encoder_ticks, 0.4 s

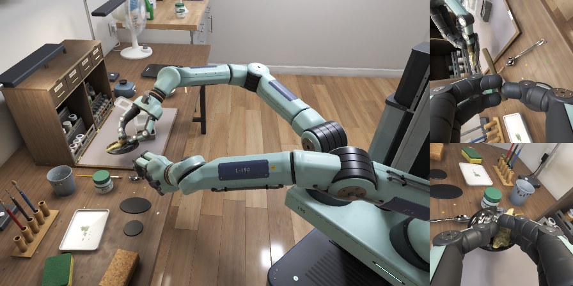R joints 108 61 101 86 -61 55 14, 544 -724 104, 83 15 -53, 34 -89 29, 6, tips 0 -14 175, 15 4 172, -15 23 179. L joints -45 74 0 46 29 43 -72, 589 -512 101, 6 -84 -54, -18 52 -83, 0, tips 0 12 159, 15 -8 159, -15 -11 160. Torso joints 282. Camera 893 182 775, -52 -61 -60, -76 65 0
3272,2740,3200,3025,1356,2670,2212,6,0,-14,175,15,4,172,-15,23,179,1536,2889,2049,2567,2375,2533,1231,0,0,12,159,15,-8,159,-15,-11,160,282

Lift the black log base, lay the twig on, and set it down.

3210,2760,3203,2946,1392,2867,1977,0,0,-11,174,15,10,176,-15,8,174,1509,2873,2006,2570,2338,2566,1264,0,0,10,158,15,-7,159,-15,-8,158,282
